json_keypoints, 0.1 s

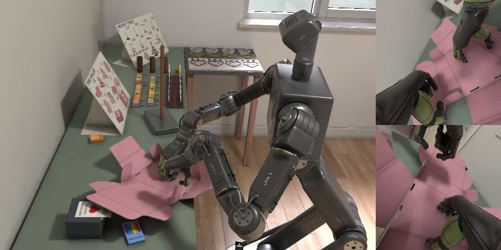R 440 6 801, 0 1 -100, 60 80 1, 72, tips 15 3 125, 21 90 125, 4 90 125, -12 91 122, -27 89 109. L 413 179 877, 6 17 -98, -94 33 0, 15, tips 17 -26 106, 17 -68 108, 6 -43 74, -10 -40 66, -21 -39 60. Base. Camera 263 1307 1755, 9 -87 -49, -99 -12 4
{"right": {"points": [439.2, 5.4, 920.7, 411.8, -30.4, 800.3, 467.3, 43.0, 801.0], "thumb": [15.0, 3.3, 124.5], "index": [20.9, 90.4, 125.4], "middle": [4.4, 90.4, 125.3], "ring": [-12.4, 90.6, 121.5], "little": [-26.7, 88.9, 109.2]}, "left": {"points": [405.7, 158.4, 995.4, 395.9, 184.4, 877.4, 429.1, 172.8, 877.3], "thumb": [17.4, -25.7, 106.1], "index": [17.1, -68.4, 107.7], "middle": [6.3, -43.3, 73.9], "ring": [-10.1, -39.9, 66.3], "little": [-21.3, -38.9, 59.9]}, "base": [0.0, 0.0, 0.000]}

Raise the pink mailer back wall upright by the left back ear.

{"right": {"points": [440.3, 7.1, 925.5, 412.4, -29.7, 805.6, 467.2, 44.0, 805.4], "thumb": [14.9, 5.6, 124.7], "index": [20.9, 90.2, 125.1], "middle": [4.8, 94.0, 125.9], "ring": [-12.4, 90.5, 122.1], "little": [-28.0, 92.2, 108.3]}, "left": {"points": [406.4, 158.4, 995.1, 399.3, 183.4, 877.0, 427.1, 173.7, 877.0], "thumb": [17.4, -28.7, 106.1], "index": [17.1, -65.4, 107.7], "middle": [6.3, -43.3, 74.9], "ring": [-10.1, -40.9, 66.3], "little": [-21.9, -39.5, 59.1]}, "base": [0.1, -0.1, 0.000]}
